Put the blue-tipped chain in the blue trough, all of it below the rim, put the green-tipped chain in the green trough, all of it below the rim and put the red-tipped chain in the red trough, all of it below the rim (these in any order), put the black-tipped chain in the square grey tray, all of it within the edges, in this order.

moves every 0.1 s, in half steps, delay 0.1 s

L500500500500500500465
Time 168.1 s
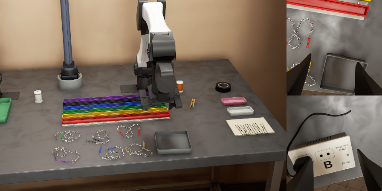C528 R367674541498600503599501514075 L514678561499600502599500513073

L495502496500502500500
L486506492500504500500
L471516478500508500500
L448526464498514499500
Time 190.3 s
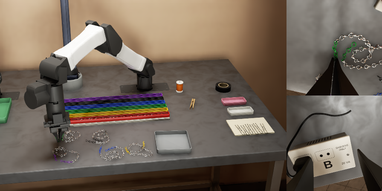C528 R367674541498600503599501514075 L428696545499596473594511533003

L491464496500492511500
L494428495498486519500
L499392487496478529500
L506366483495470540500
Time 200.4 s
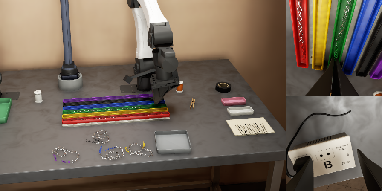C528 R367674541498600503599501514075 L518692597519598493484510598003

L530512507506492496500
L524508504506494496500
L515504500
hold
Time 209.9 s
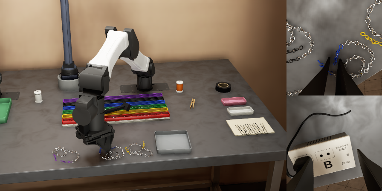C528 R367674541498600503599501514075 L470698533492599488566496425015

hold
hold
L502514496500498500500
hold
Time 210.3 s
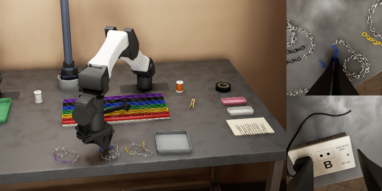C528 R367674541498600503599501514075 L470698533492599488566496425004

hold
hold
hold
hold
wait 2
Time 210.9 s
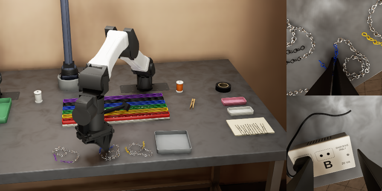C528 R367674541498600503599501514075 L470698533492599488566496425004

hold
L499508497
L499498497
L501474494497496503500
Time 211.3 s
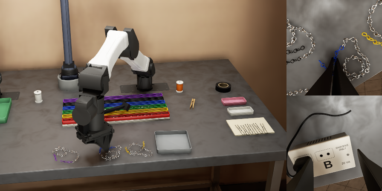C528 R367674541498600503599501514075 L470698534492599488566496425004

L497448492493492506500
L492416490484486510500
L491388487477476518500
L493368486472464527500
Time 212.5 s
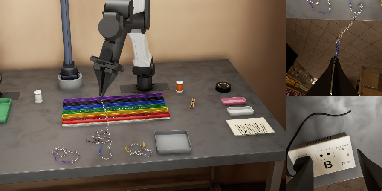C528 R367674541498600503599501514075 L470639530468575442594531488004

L492368507485462557500
L485374519489466559500
L477390531498472558500
L468414542512476556500
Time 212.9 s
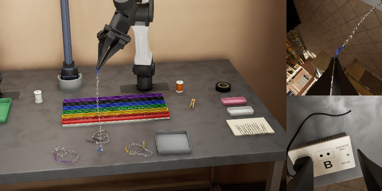C528 R367674541498600503599501514075 L468616532460556428577563507004

L459438552524482553500
L453466564539484549500
L441484581551488547500
L427494599559492544500
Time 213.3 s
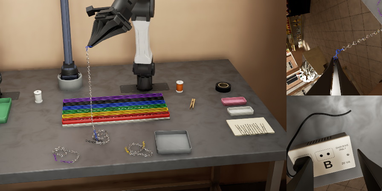C528 R367674541498600503599501514075 L460606542450555433550581530004

L417498610563496540500
L411500618567500532500
L408502621565504527500
L415502615559506520500
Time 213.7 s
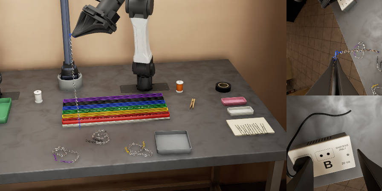C528 R367674541498600503599501514075 L444607562437565457530571564004

L424500606548508515500
L434498593537510510500
L441502583528514506500
L451514565522514501500
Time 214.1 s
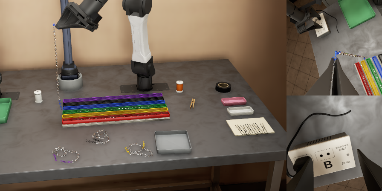C528 R367674541498600503599501514075 L428607582429568483529551581004

L460528554520514496500
L472544542519512491500
L481550529518510489500
L488546517514506489500
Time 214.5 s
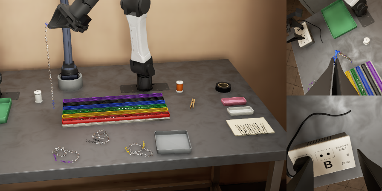C528 R367674541498600503599501514075 L422613590430571495536541584004

L494534508510502492500
L498520504
hold
hold
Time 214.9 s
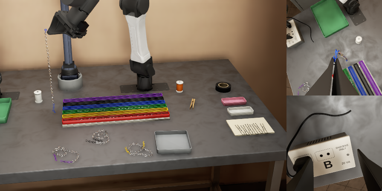C528 R367674541498600503599501514075 L421617591433574500539535585004

hold
hold
hold
hold
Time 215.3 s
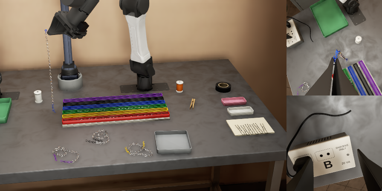C528 R367674541498600503599501514075 L421618591433574500539535585004

hold
hold
hold
hold
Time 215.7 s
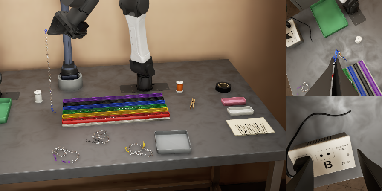C528 R367674541498600503599501514075 L421618591433574500539535585004

hold
hold
hold
hold
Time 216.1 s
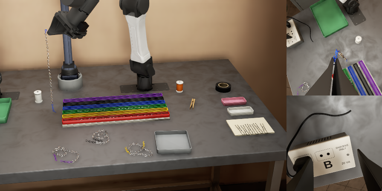C528 R367674541498600503599501514075 L421618591433574500539535585004

hold
hold
hold
hold
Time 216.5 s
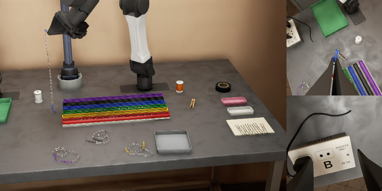C528 R367674541498600503599501514075 L421618591433574500539535585004

hold
hold
hold
hold
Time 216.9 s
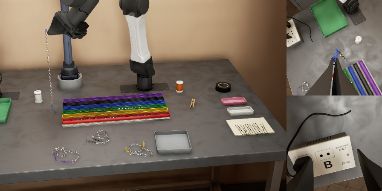C528 R367674541498600503599501514075 L421618591433574500539535585004

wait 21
L502504501
L506504501503498499500
L512504503502496501500
L522500505500496500500
L530494507499494502500
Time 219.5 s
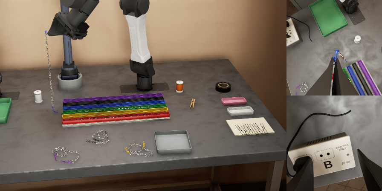C528 R367674541498600503599501514075 L423619592434575500538534586004

L534488507497492503500
L536482508496492505500
L537474506493492506500
L535472505492490507500
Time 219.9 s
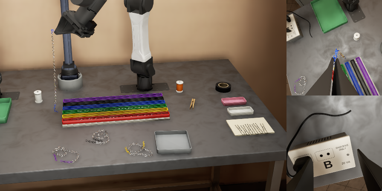C528 R367674541498600503599501514075 L430616592433574494533537587004

L537474506493490506500
L545492507497488503500
L556514508499486497500
L570540510502482490500
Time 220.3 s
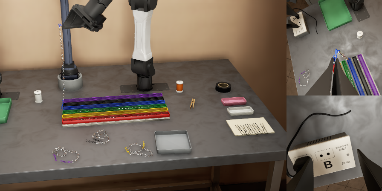C528 R367674541498600503599501514075 L437614593432572487526540588004

L582556508500480485500
L593580509502478477500
L601598510502478472500
L604608512501476470500
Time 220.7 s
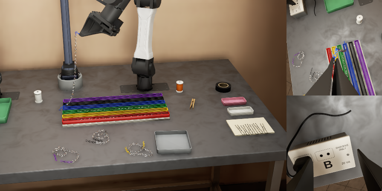C528 R367674541498600503599501514075 L455628595446581479518535592004

L605610515501476470500
L605608515509476467500
L609606512519474467500
L609606512527474470500
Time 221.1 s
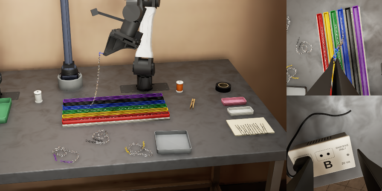C528 R367674541498600503599501514075 L473646598465591476511529595004

L604610517529472474500
L597610518524474476500
L589608516516478479500
L578602511509484480500
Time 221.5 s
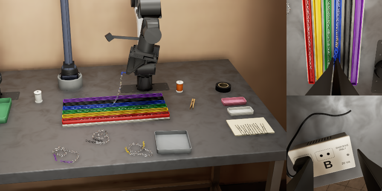C528 R367674541498600503599501514075 L493667600485598487498512599004

L566596510506490481500
L554582507503494484500
L545566507499496487500
L542548508499494488500
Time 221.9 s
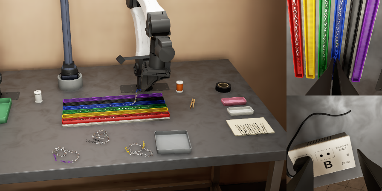C528 R367674541498600503599501514075 L505683602498599489493510599004

L540534509500490489500
L540524509502486490500
L540520509503486493500
L537518510504488495500
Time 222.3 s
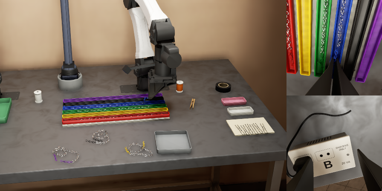C528 R367674541498600503599501514075 L514690604506599490486511598004

L535518509506490496500
L529514509508492497500
L524512506505492498500
L515506505
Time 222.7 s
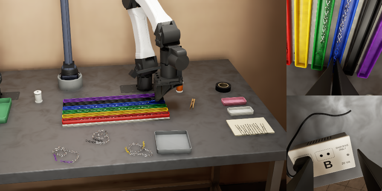C528 R367674541498600503599501514075 L519692605508599494481508598004

L508502501501498498500
hold
hold
hold
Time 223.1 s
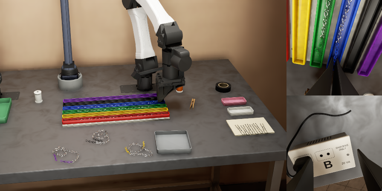C528 R367674541498600503599501514075 L520693605509599494480507598004

hold
hold
hold
hold
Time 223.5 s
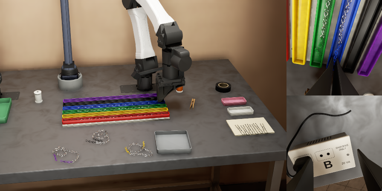C528 R367674541498600503599501514075 L520693605509599494480507598004

hold
hold
hold
hold
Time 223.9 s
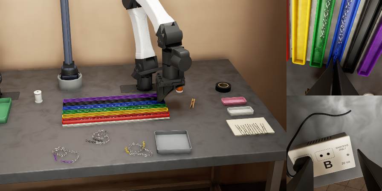C528 R367674541498600503599501514075 L520693605509599494480507598004

hold
hold
hold
hold
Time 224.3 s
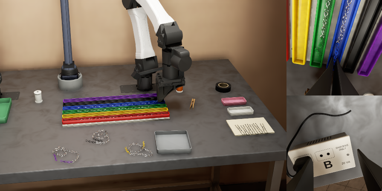C528 R367674541498600503599501514075 L520693605509599494480507598004

hold
hold
hold
hold
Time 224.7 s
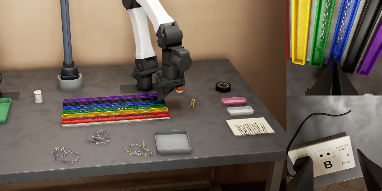C528 R367674541498600503599501514075 L520693605509599494480507598004

hold
hold
hold
hold
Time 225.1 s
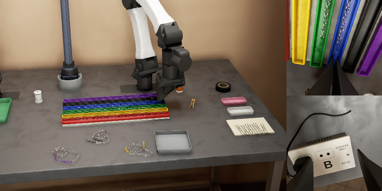C528 R367674541498600503599501514075 L520693605509599494480507598004

hold
hold
hold
hold
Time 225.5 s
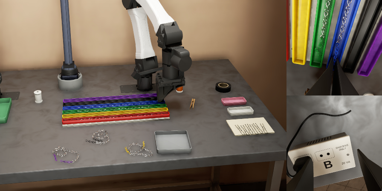C528 R367674541498600503599501514075 L520693605509599494480507598004

hold
hold
hold
hold
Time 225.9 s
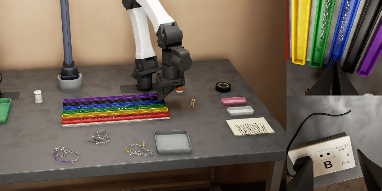C528 R367674541498600503599501514075 L520693605509599494480507598004

hold
hold
hold
hold
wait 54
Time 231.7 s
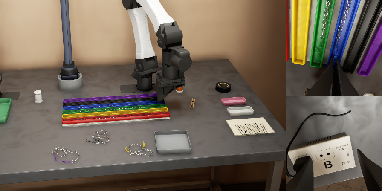C528 R367674541498600503599501514075 L520693605509599494480507598004

hold
hold
hold
hold
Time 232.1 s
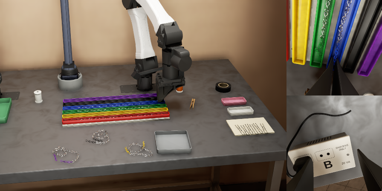C528 R367674541498600503599501514075 L520693605509599494480507598004

hold
hold
hold
hold
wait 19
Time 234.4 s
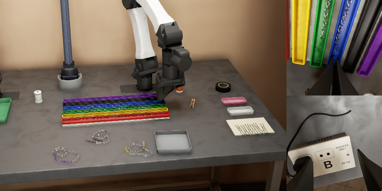C528 R367674541498600503599501514075 L520693605509599494480507598004

hold
hold
hold
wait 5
L502502501500500500510
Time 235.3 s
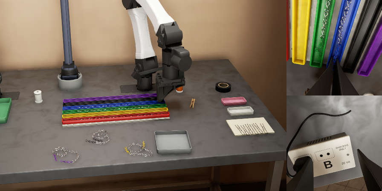C528 R367674541498600503599501514075 L520693605509599494480507598004

L502502501500500500508
L500502500
hold
L502500501
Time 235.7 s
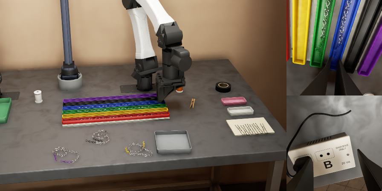C528 R367674541498600503599501514075 L520693605509599494480507598012

L500494500
L497484497502502501500
L489466486500510500500
L475452473498522499523
L453456454500534500500
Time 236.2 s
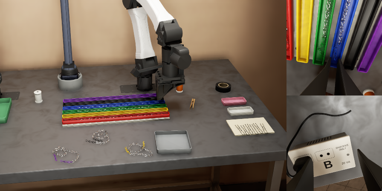C528 R367674541498600503599501514075 L518688603508599494486507599012

L434466437499542502500
L416478423501544503500
L409486415501540503500
L405490415500534504500
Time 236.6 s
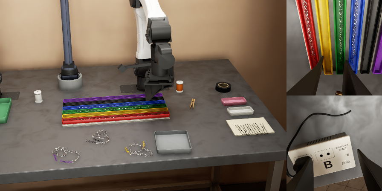C528 R367674541498600503599501514075 L503683589505600491513508599035

L404494412500528504500
L402496412502522505500
L400500411503516503500
L399504413503510503500
